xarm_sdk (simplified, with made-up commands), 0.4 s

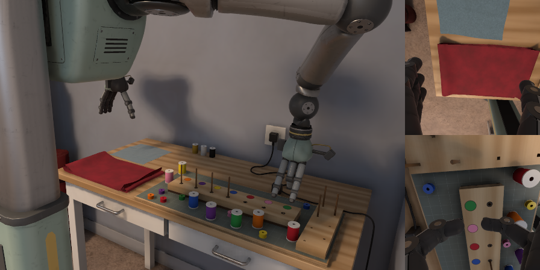R 438 -412 107, -3 0 -100, -100 -2 3, 20, tips 0 -19 129, 23 98 133, 0 18 130, -23 103 129. L 480 318 213, 0 0 -100, 0 -100 0, 126, tips 0 76 145, 23 -74 147, 0 -74 147, -23 -74 147. Base. Camera -423 -632 501, 82 50 -28, 53 -85 3
right.set_servo_cartesian([438.4, -412.4, 107.5, 178.5, -0.1, -89.0])
right.set_gripper_position(134)
right.move_thumb(0.0, -19.4, 129.1)
right.move_index(23.0, 98.0, 133.2)
right.move_middle(0.0, 18.3, 130.2)
right.move_ring(-23.0, 102.7, 129.1)
left.set_servo_cartesian([480.1, 318.2, 213.5, -180.0, 0.1, 0.0])
left.set_gripper_position(850)
left.move_thumb(0.0, 75.7, 144.9)
left.move_index(23.0, -74.1, 146.5)
left.move_middle(0.0, -74.1, 146.5)
left.move_ring(-23.0, -74.1, 146.5)
base.move(0.0, 0.0, 0.0)

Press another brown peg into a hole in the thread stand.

right.set_servo_cartesian([454.2, -479.9, 106.8, 179.4, -0.3, -89.0])
right.set_gripper_position(137)
right.move_thumb(0.0, -19.2, 129.2)
right.move_index(23.0, 101.0, 130.8)
right.move_ring(-23.0, 102.0, 129.6)
left.set_servo_cartesian([480.2, 318.0, 213.3, -180.0, 0.2, 0.0])
base.move(0.1, 0.0, 0.0)
